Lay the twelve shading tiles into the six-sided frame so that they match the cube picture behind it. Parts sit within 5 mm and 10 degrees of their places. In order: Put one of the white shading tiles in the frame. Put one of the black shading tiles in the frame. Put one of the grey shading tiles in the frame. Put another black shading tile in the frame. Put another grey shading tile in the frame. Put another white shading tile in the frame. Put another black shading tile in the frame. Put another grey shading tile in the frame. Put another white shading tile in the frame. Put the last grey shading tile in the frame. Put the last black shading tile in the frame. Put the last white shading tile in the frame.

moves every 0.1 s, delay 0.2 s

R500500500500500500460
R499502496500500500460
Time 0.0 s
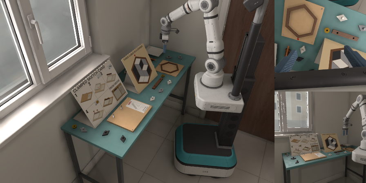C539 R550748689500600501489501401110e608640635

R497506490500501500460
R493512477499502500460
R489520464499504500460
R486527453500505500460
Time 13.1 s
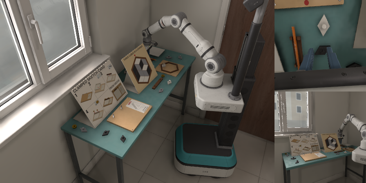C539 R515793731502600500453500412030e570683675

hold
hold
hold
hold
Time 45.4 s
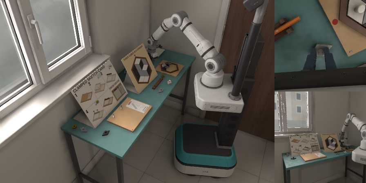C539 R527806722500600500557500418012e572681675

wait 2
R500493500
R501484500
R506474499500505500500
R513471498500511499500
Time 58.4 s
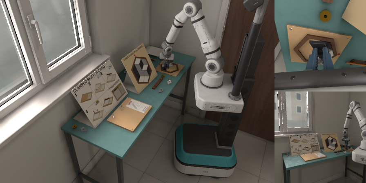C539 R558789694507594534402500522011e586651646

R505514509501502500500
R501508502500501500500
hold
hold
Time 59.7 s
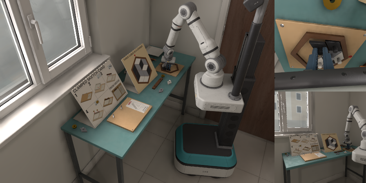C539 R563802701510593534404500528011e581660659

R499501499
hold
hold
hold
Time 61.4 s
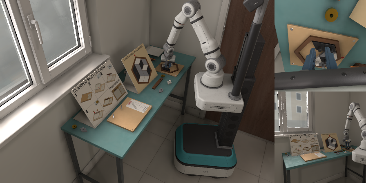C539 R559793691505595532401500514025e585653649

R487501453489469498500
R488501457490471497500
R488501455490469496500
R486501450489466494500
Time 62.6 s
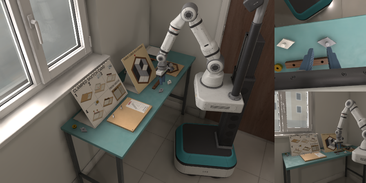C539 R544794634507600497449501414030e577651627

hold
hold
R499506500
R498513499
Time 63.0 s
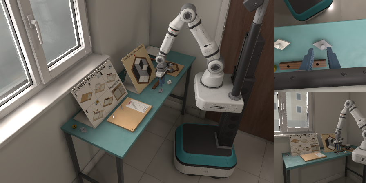C539 R543795632508600496451500413030e576652626

R497523499
R497528498500500500470
R498524498
R499516498
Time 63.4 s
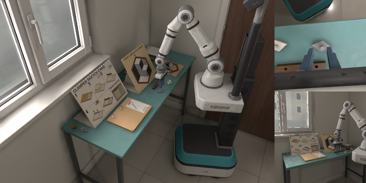C539 R542800632508600496451500413030e571655627

R500507499
R500502500
hold
R500500500
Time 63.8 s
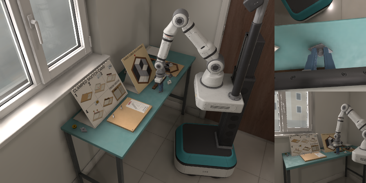C539 R542807631508600496451500413011e565660628

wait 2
R500493500
R500485501
R502474506500502500500
R505468514500504500500
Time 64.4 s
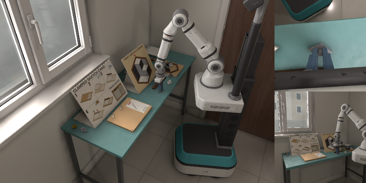C539 R542806631508600496451500413011e566660627

R511471532500508500500
R516480548500513500500
R519491559500518499500
R520497563500521499500
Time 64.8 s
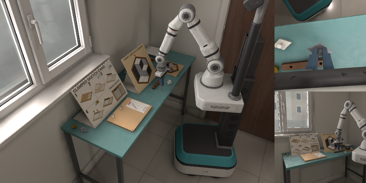C539 R544795637507600495446500416011e576652629

R521500564501523499500
R521501564501524500500
R521501564501524500500
R521501564501523500500
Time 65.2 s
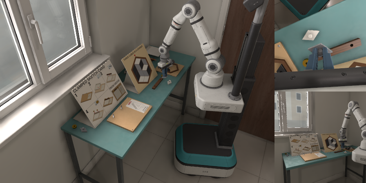C539 R552792662506600493425499434011e584651644

R521501564501522499500
R520503561501520499500
R517505553501515500500
R513508543501511500500
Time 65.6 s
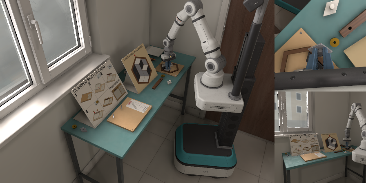C539 R560793688503600491408500462011e590654658

R509509528500507500500
R505509515
R502506506501501500500
hold
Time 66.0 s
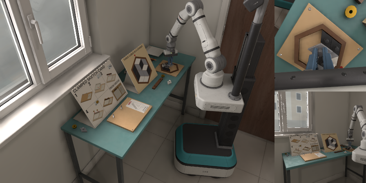C539 R566796706502600491402500478011e594660669

hold
hold
R500506499
R500512498
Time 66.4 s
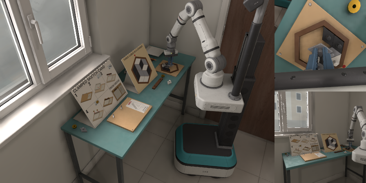C539 R567797707502600492402500479011e593661670

R500515498
R500514499
R500512500
R499509501
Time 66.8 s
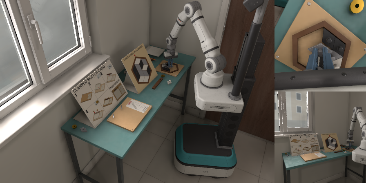C539 R567801707502600492402500479011e592663672

R498505501
R498503500
hold
hold
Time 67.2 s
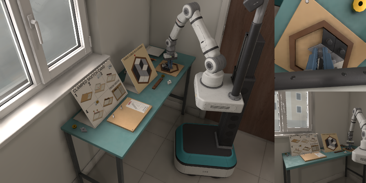C539 R566805707502600492402500479011e590666674

hold
R500500500500500500510
hold
hold
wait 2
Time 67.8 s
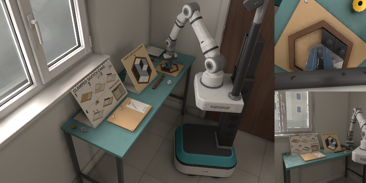C539 R566805707502600492402500479016e590666674

hold
R500496500
R500490500
R499481496500499500500
R499474489500497500500
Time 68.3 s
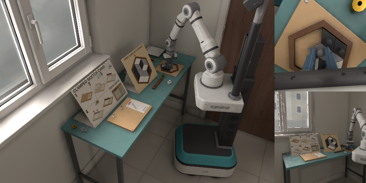C539 R566804707502600492402500479021e590665674

R497474475500491500510
R496480459499482500500
R495489447499473500500
R495495442500467500500
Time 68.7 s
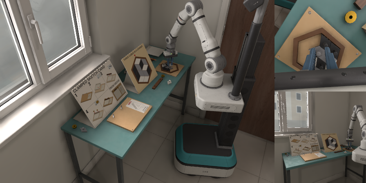C539 R565795700502600492404500470021e593659667

R495499441500465500500
R495500442500467500500
R495501448499472500500
R496502456499478500500
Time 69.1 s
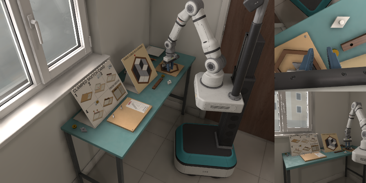C539 R563793674506600495431500427031e589651650

R497504468499485500500
R498505479500492500500
R499504489500497500500
hold
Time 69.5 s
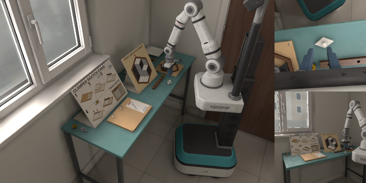C539 R561794659508600496450500413031e586650643

hold
hold
hold
R500506500
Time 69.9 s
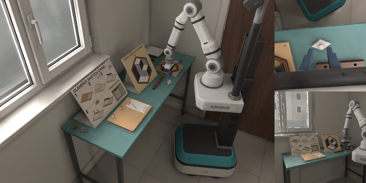C539 R561795658508600496451500413031e585650642

R499513500
R499522500
R499526499500500500470
R500523499
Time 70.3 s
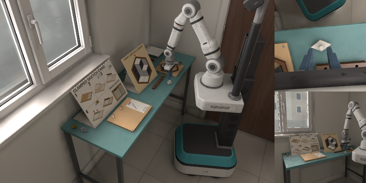C539 R561798658508600496451500413031e583652644

R499516500
R500507500
R500502500
hold
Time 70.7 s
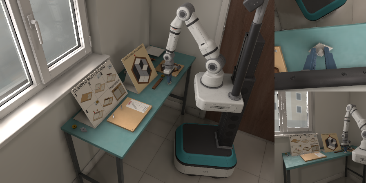C539 R561807658508600496451500413013e576658648

hold
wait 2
R500492500
R500483501
R502473508
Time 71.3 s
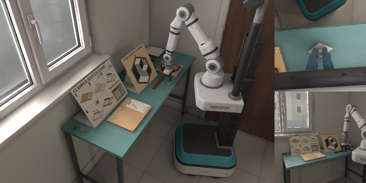C539 R561807658508600496451500413010e576658648

R505469518
R508473537499502500500
R512483553500503500500
R515493565500503500500
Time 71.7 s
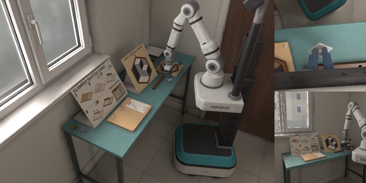C539 R561797662507600496451500413010e584652645

R515500566500503499500
R514504559501503499500
R511507549
R508509533501501500500
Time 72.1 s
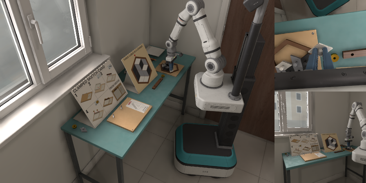C539 R567793685507600494447499415011e592653656

R504510519
R501507508
hold
hold
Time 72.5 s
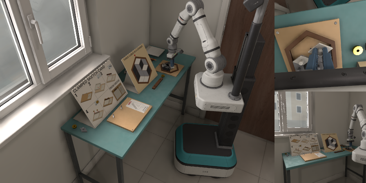C539 R570796700507600495445500416011e593657665

hold
R500506499500501500500
R500511498
R500515498
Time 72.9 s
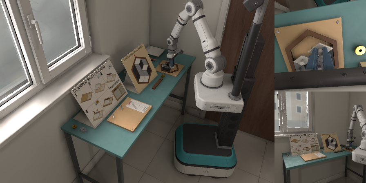C539 R570797701507600495445500416011e593658666

R499514499
R499512500
R499509500
R499505500
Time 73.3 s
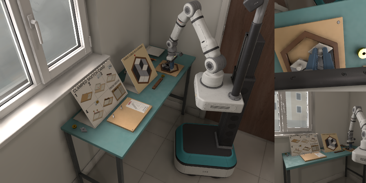C539 R570803700507600495445500417011e590662669

R499503500
hold
hold
R500500500500500500510
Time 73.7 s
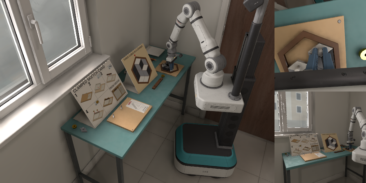C539 R570805700507600495445500417011e590663670

hold
hold
hold
hold
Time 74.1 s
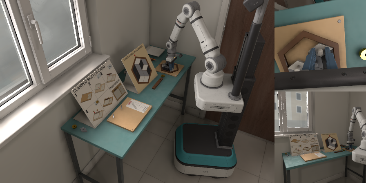C539 R570805700507600495445500417021e589663670

hold
R500498499
R500493499e500493500
R500486500e500486501
R500479501e500479500
R500474500e502475498
R500473500e502474498
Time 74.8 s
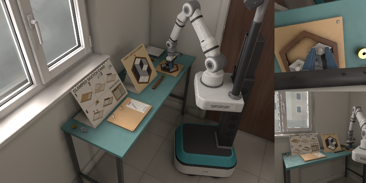C539 R570802700507600495445500417021e590660670

R500474500e501475499
R500477500e500477500
R500477500e500477500
R500477500e500478500
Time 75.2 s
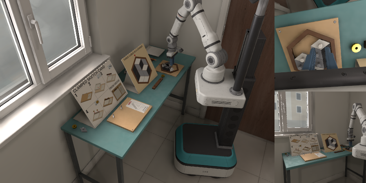C539 R570790700507600495445500417021e590648669

R500478500e500478500
R500479500e500479501
R500479500e500479501
R500482500e498481503
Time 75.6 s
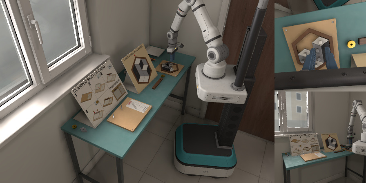C539 R570782700507600495445500417021e590641669

R500489500e498487504
hold
hold
hold
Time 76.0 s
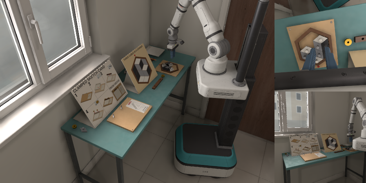C539 R570775700507600495445500417021e589633670

hold
hold
B500500502
B500500510
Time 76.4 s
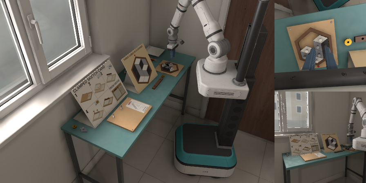C539 R570775700507600495445500417021e589633670

B500500524
B500500541
R499500499 B500500559
B500501574
R499500499 B500501587
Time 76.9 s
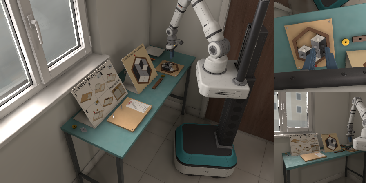C539 R567775698507600495447500415021e587633668

B500501598
B500503608
R499500498 B500503614
B500504617
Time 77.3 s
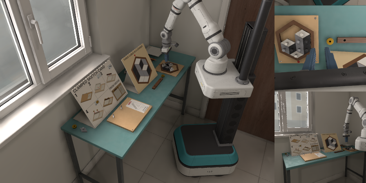C539 R554775685508600497461500408021e579633659

B501506614
B503508605
B499505594
B499507585
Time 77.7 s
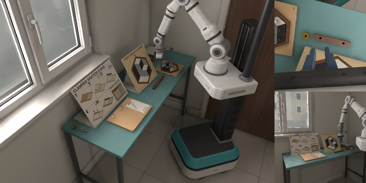C539 R538775659509600499486500401021e568633639

R501499502 B500511565
B499511550
R500500502 B498510537
R501500504 B501512521
